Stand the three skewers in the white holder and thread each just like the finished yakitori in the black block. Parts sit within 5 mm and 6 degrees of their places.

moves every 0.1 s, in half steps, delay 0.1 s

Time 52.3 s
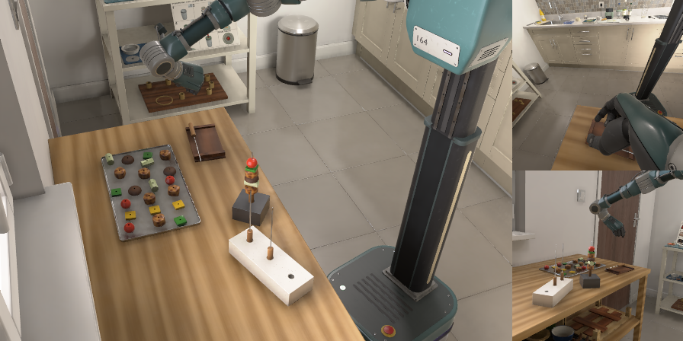C540 R454712609476580555597514522015t515526625i515568625m506543574r490541566l479539560e509638599

R506498499
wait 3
R506500501
R506510501e499516492
R504526499e499530492
R504540499e499546492
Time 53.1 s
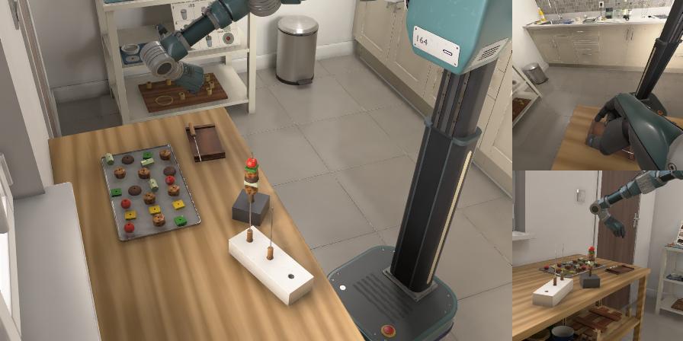C540 R454713609476580555597514522015t515526625i515568625m506543574r490541566l479539560e509638599

R504550499e499556492
R504554501e502560490
R504552501e502560490
R504548499e501556492
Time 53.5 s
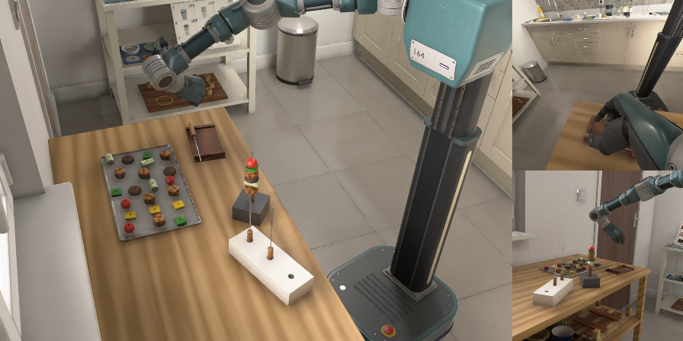C540 R454724609476580555597514522015t515526625i515568625m506543574r490541566l479539560e509648598

R506546499e501554492
R504540499e501546492
R504538499e499546494
R504540499e499548496
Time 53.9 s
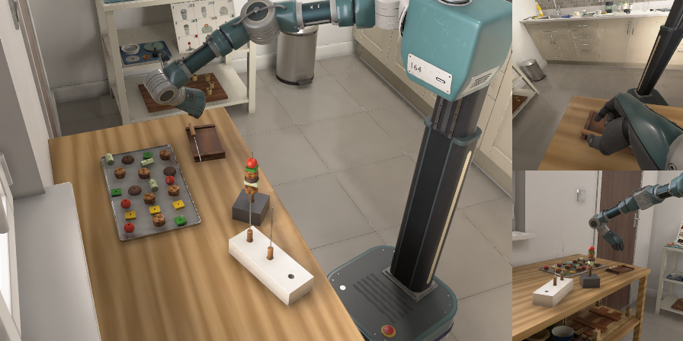C540 R454734609476580555597514522015t515526625i515568625m506543574r490541566l479539560e509658598

R504544501e501552496
R504540501e500548498
R504528501e500540500
R504512499
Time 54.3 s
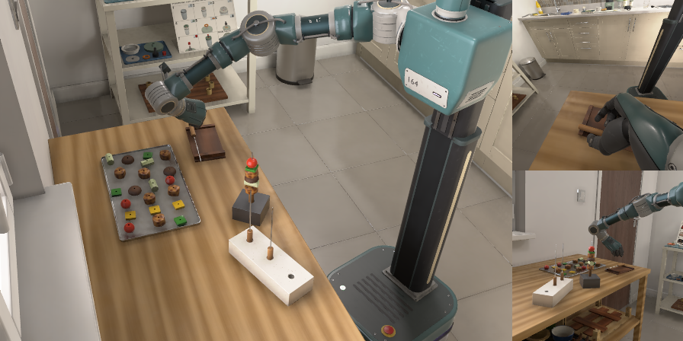C540 R454743609476580555597514522015t515526625i515568625m506543574r490541566l479539560e509667598

hold
hold
hold
R504500501
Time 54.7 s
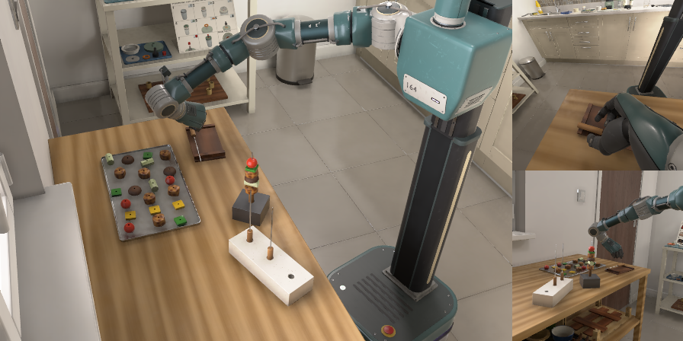C540 R454744609476580555597514522015t515526625i515568625m506543574r490541566l479539560e509670599

hold
R504502501
R504506501
R504510501
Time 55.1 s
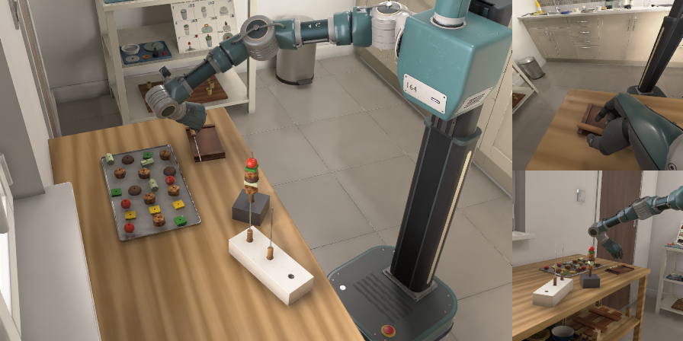C540 R454745609476580555597514522015t515526625i515568625m506543574r490541566l479539560e509670599

R506512499
R504512499
R504510499
R504506499
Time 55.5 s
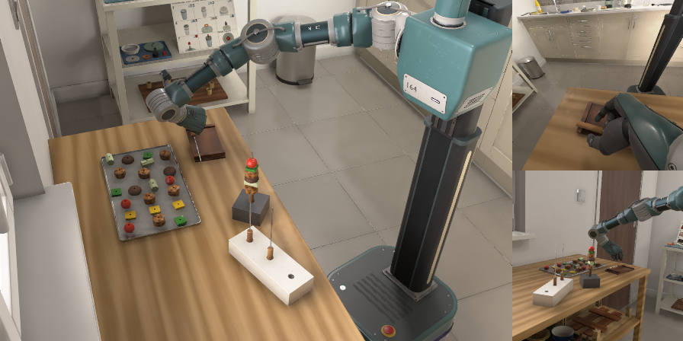C540 R454748609476580555597514522015t515526625i515568625m506543574r490541566l479539560e510672597

hold
R504498501
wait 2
R508504501t500502500i500499500
R512512502t500504499i500497499
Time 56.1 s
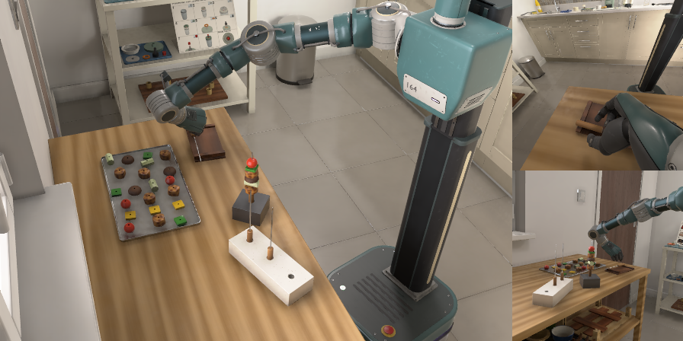C540 R454749609476580555597514522014t515526625i515568625m506543574r490541566l479539560e510673597

R515522505500498500500t500508498i501493498m500500498r500500498l500501498
R515530505t500502500i500498500m500500501r500499500l500501500
R513532504t500504499i500496499m500500499r500500499l500500499
R508528501t500505499i500495499m500500497r500500497l500500497
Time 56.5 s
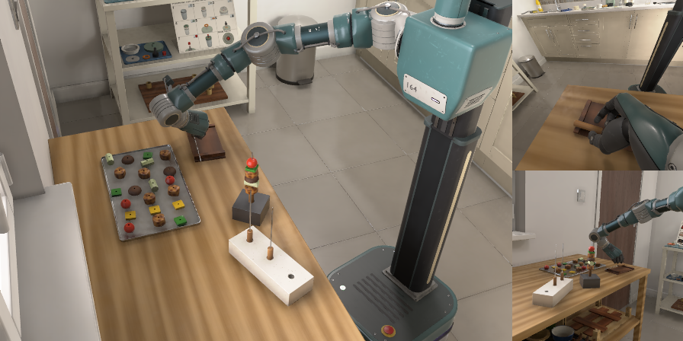C540 R456753610476580555596514523007t515532624i516563624m506543573r490540565l479540559e510675597

R506516499t500497501i500501501m500501501r500500501l500499501
R504508499t500495501m500500502
R504502499r500500502l500500502
Rm500500501r500500501
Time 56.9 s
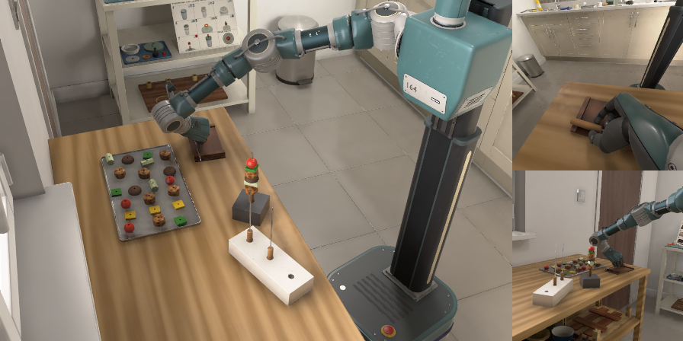C540 R456757610476580555596514523008t515531624i516564625m506543573r491540565l478539559e511678595

hold
hold
Rt500505500i500494500
R502496500
Rt500505500i500493500
